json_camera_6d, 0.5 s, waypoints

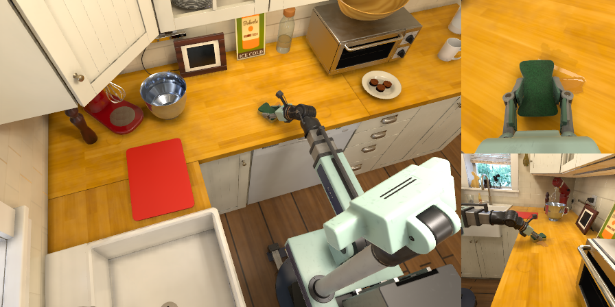R 186 -199 1473, -54 -14 83, 71 -61 36, 50. Base. Camera 2097, -1 -52 -86
{"arm": {"position": [0.186, -0.199, 1.473], "rotation": [-0.455, -0.784, -0.423, 0.709, -0.606, 0.361], "gripper": 0.050}, "base": [0.000, 0.000, 0.000]}

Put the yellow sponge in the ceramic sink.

{"arm": {"position": [0.256, -0.260, 1.509], "rotation": [-0.458, -0.785, -0.417, 0.707, -0.606, 0.365], "gripper": 0.048}, "base": [0.000, 0.000, 0.000]}
